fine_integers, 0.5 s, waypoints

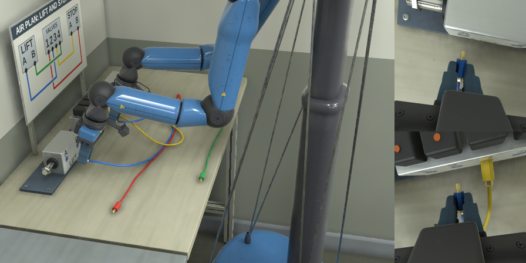R 536 161 62, 30 21 -93, 22 -96 -14, 14. L 481 402 62, 32 9 -94, 23 -97 -2, 14. Base. Camera -397 1483 925, 37 -78 -50, -90 -43 0
53585,16108,6170,-29088,-2905,-4798,1373,48127,40194,6174,-30259,-3420,-5094,1374,0,0,0

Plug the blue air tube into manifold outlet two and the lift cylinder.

55515,16064,6134,-29060,-2875,-4684,0,49754,41026,6149,-30262,-3424,-5081,0,4,-2,0
